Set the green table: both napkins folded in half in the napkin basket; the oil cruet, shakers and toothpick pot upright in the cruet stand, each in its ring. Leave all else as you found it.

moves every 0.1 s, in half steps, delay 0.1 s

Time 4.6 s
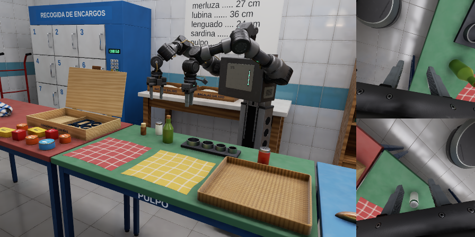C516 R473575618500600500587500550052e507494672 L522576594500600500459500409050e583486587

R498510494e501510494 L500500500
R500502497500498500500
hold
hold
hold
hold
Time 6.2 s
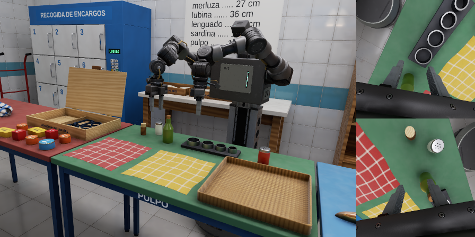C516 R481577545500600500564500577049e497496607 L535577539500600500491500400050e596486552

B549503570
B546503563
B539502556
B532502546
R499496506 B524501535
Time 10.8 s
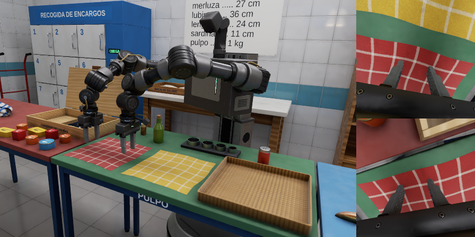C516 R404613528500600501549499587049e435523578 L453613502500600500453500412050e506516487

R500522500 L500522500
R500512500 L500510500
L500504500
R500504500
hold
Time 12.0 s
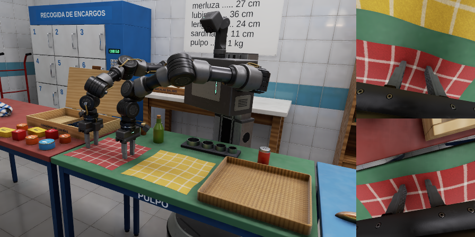C516 R404617528500600500547500588040e436526577 L453617502500600500453500412039e506519487

R495508504500500500490 L503506498502500499490
R496508501500500500490 L503508498502500499490
R497508500500500500490 L502508499500500497490
R500508500500500500490 L500508500500500497490
R498508501500500500490 L501508502502500499490
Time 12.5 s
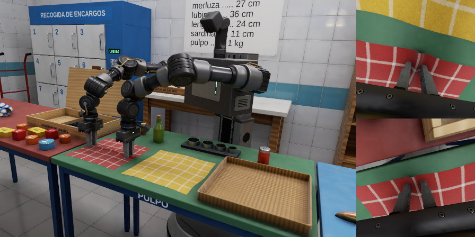C516 R404617529500600500547500588017e435526578 L453617502500600500453500412014e506519487

R497508500500500500492 L503506500500500500493
R496508498500502500493 L503508500502500499494
R498508497 L500508500
R497508500500500500495
L502508499
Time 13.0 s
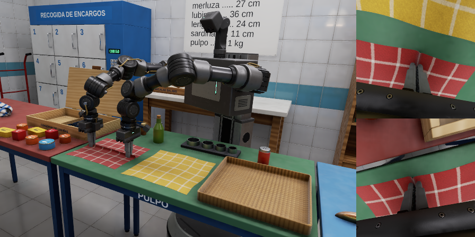C516 R404617529500600500547500588002e435526578 L453617502500600500453500412002e506519486

R497508500
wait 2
R497498500 L502496499
R498484501500502500500 L500484497499502498500
R501456504500508500500 L496458495500506500495
R507430510500514500500 L494432492498512501500
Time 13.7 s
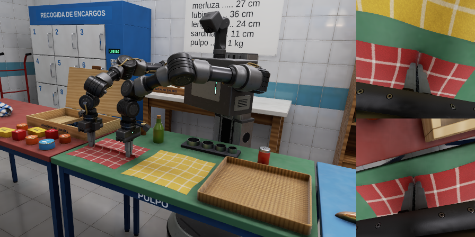C516 R404615529500600500548500588002e434523579 L453615502500600500452501412002e507516486

R515410516500520500500 L489412486498520501500
R520402523500526500500 L484402482500528500500
R521400524500530500500e494422542 L480400477500532500500
R520402523500532500500e504418535 L479402476500532500500
R522406516500532500500e512422526 L481406469500530500500
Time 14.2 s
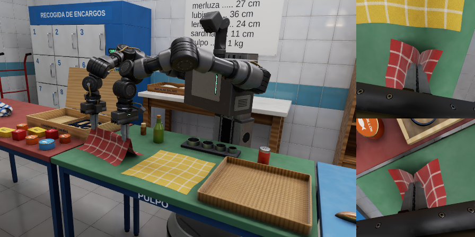C516 R408591533499600499566501575002e432504590 L449591497500600500434500425002e510500490

R524414505498530501500e516432518 L485416461498530501500
R527438479498526504500e525448496 L491438442494526505500
R530460454495524506500e527466476 L496460422493522508500e519484473
R534480429493520510500e528486458 L501480406493520510500e527498449
R533490412491518515500e533500444 L504492391493518513500e532506433
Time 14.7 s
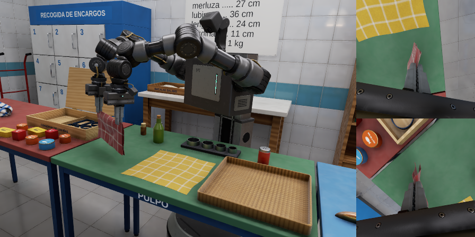C516 R414574529495600497582506556002e438492587 L446574483495600497418495443002e514492487

R535496408491518515500e538508435 L506496390491518515500e536508432
R535496408491518515500e545508430 L506496390489518516500e539510432
R536496409492516516500 L507496394489518516500e538512435
R536494409492516516500 L505494395492516516500
R535494410492516516500 L504494396494516515500e535518448
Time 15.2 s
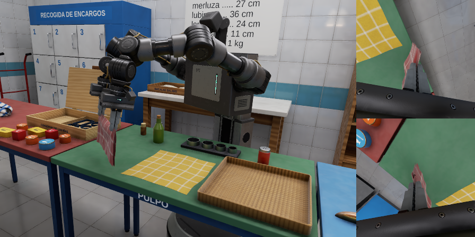C516 R424573505481598492588521542002e452495568 L448573454481598491411479458002e523495470

R531496418493516513500 L504496406494514515500e529522452
R524498439496512511500 L504498429496512511500e523514467
R515498461498508507500 L502496456496508508500
R505498484 L500496480
R500498497498500501500
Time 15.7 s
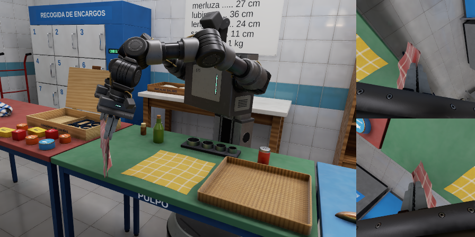C516 R430572488471595490590530531002e465500555 L449572435471595490410469469002e529498463

hold
hold
hold
B500500505
B500500516
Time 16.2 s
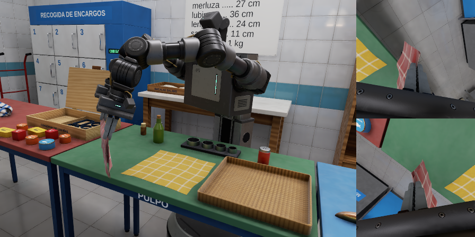C516 R430572488471595490590531532002e465499555 L448572435471595490410469469002e529498463

B500500528
R503498498 L505500496 B500500540
R505498496 B500500550
L505500496 B500500559
R502500499 B500500566
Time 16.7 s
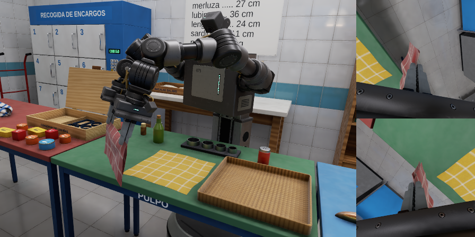C516 R445572470473595486585531544002e472499539 L471572420472595486415469457002e549498458

L503498500 B500500572
B500500576
B500500577
R503498500 B500500577
B500500575
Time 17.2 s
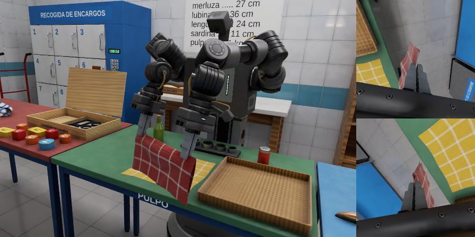C516 R483572441478595479569531565002e491500514 L522572400477595479431469435002e587498458

B500500570
B500500565
R497500502 B500500559
B500500550
B500500539
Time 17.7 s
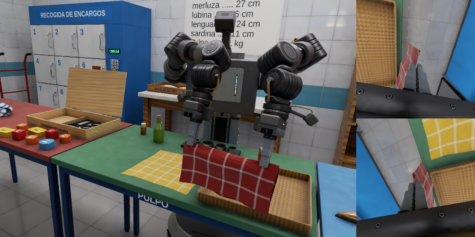C516 R522572425483595474551531580002e510500498 L569572395483595474449469420002e617498467

L496500501 B500500528
R496500501 B500500516
R493500500 L493500500
hold
L497498500
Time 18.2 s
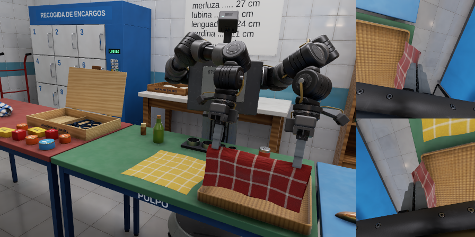C516 R534572422485595473545531584002e514499495 L583572396485595473455469416002e623498470

hold
hold
hold
hold
hold
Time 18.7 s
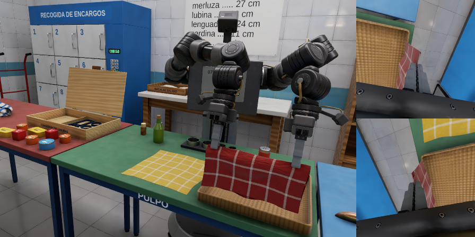C516 R533572422485595473545531584002e514499495 L583571395485595473455469416002e623498470

hold
hold
hold
hold
hold
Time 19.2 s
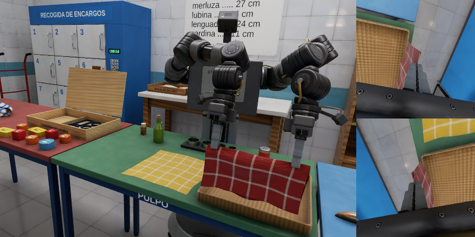C516 R533572422485595473545531584002e514499495 L582571395485595473455469416002e623498470

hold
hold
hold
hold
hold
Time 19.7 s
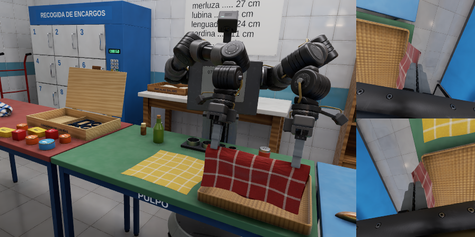C516 R533572422485595473545531584002e514499495 L582571395485595473455469416002e623498470

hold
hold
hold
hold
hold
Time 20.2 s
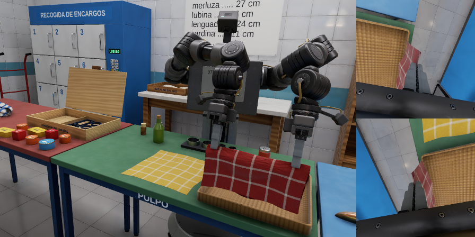C516 R533572422485595473545531584002e514499495 L582571395485595473455469416002e623498470

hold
R506504501 L507504502
R514512502500498500500 L515512506500498500500
R518530504 L522530509500496500500
R519548508500496500500 L523548513
R519560518500498500500 L520560520500498500500
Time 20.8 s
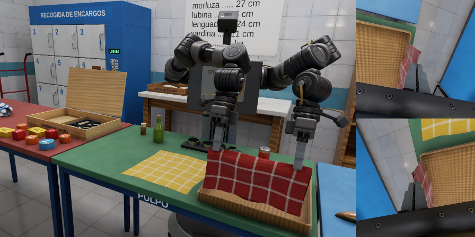C516 R536576423486595473544531584002e515503494 L586576397486595472456469416002e629500469

R516562528 L516562528
R520560540 L519558538
R524554547 L524554547
R526554551 L527554552
R526556551 L526556551e548518503
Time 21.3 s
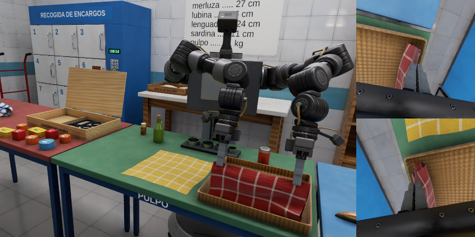C516 R541591432486595472544531584002e510508492 L591591406486595472456469416002e643506468

R525556549 L525556549e544518504
R523556550 L525556549e541522504
R524554547e505524496 L525552549
R525550546e510522497 L525550546e541534504
R520542540 L520542540e538540504
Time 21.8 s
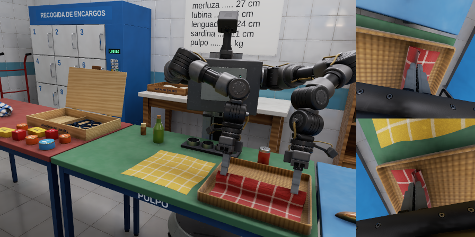C516 R548606444486595472544531584002e510515491 L598606419486595472456469416002e654512470

R516534533 L517536532
R510524523 L511524521
R507514515500500500518 L507514515500500500518
hold
hold
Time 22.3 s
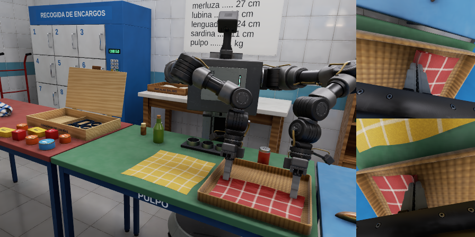C516 R551613451486595472544531584012e512519490 L601613425486595472456469416002e659517470

R500500500 L500502500
hold
hold
hold
hold
R503492508500500500509 L502490506500500500509
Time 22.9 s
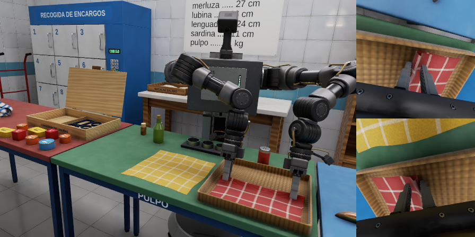C516 R551613451486595472544531584020e512519490 L601613425486595472456469416020e659518470

R505482514500500500515 L505480514500500500515
R507466522 L509464521
R505452529500500500514 L505452529502500499511
R489446531502500499500e478448507 L487446533
R465450530503500498500e463434511 L463452531503500498500
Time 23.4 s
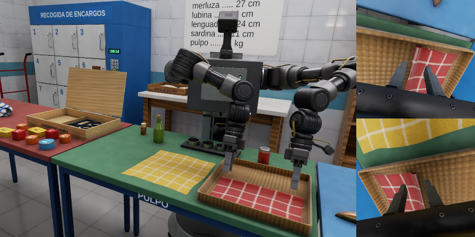C516 R552604457486595473544531584038e510511491 L602604431486595473457469415037e662511473

R436464532506500498500e436446509 L436464532505500496500
R417482536509500495504e412468507 L416480535509500495504
R406494539511500494500 L404492539511502494500
R403500541511500494500 L402500543511500494500
R404500543511500494500 L403502544511500494500e399494487
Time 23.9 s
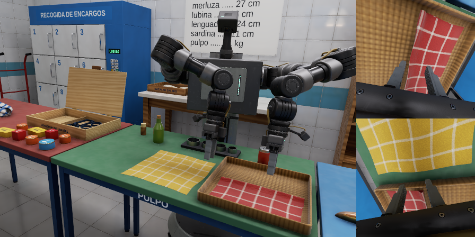C516 R531599466490597479545523586042e486502494 L580599441490597480455477414041e642506468

R406500545512502496504 L403500544509500495504e394492493
R404502543512502496500 L402500543509500495500
R404502543511500494500 L400502544511500494500
R404502543511500494500 L403502544511502494500
R404500543512500496504e405498550 L403500544511502494504
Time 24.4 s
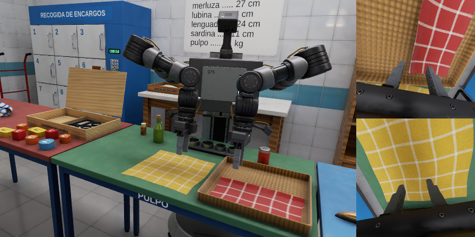C516 R506599478495599489546512588046e458503503 L555599452495599489454488412045e614506468

R404500543512500496500e410498557 L404500543509500495500
R407500543509500495500e413502561 L404500543510500497500
R409502542509500495500 L407502543509500495500
R416500539509500495500 L414500539509500495500
R436500529508502497500 L435500530508500497500
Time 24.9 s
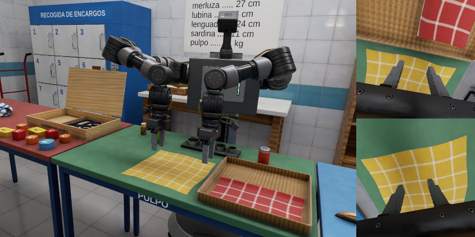C516 R482599489500600497546503589050e435504519 L530599463499600498453498412049e588509476

R459500519 L459500519
R483500508503500500500 L483500508
hold
L502500499
R500500500
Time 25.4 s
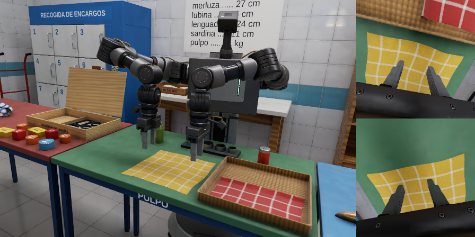C516 R477599491500600500547500588050e431505523 L525599466500600500454500411049e582510478

R498502501 L500502500
R500510500 L500510500
R502522499 L502522499502500499500
R500540497 L502540499
R500554497 L502554499
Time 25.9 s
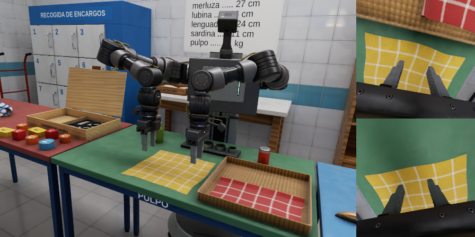C516 R476604491500600500547500588050e431508522 L525604466500600500453501411049e581514478

R502558499e507534482 L502560499e493534498
R502552499 L502554499
R500540500 L502540499
R500526500502500499500 L500526500
R500516500 L500514500
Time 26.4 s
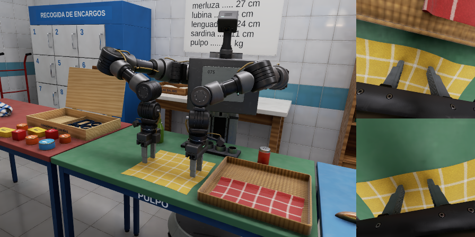C516 R477616491500600500547499588050e432516519 L525616465501600501453501412049e579521478

R500508500 L501508502
hold
hold
hold
R501504502 L502504499
R501506502500500500490 L502506499502500499490
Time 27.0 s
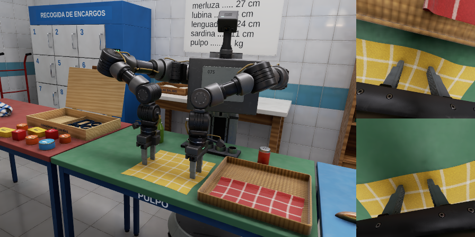C516 R477617491500600500547500588050e432517519 L525617465500600500453500412049e579522478

R498506501500500500490 L502506499502500499490
R498506501502500499490 L504506499502500499490
R497506500502500499492 L504506499502500499490
R497506502500500500490 L504506499502500499490
R496506505501500502490 L504506499502500499490
